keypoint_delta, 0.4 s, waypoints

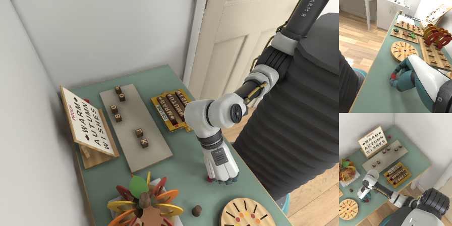R 220 572 243, 32 94 10, 29 0 -96, 6, tips 15 31 124, 16 61 126, 7 43 71, -10 40 63, -21 39 57. Base. Camera 597, 6 78 63, 100 -8 0

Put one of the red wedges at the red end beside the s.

R499469502503500492499500503t501513496i502488496m500500495r500500495l500501496 B500500500
